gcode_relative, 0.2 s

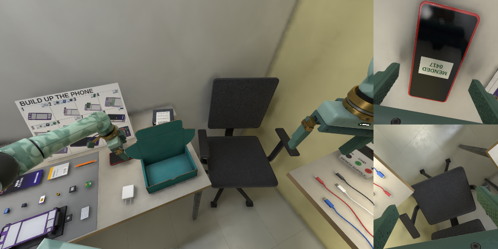R 379 -283 351, 3 0 -100, 1 100 0, 110. L 495 366 44, 8 -16 -98, 87 50 -1, 99. Base. Camera 124 10 648, 69 9 -72, 13 -99 0

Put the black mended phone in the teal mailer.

T2 G91 G1 X0.5 Y0.2 Z-7.9
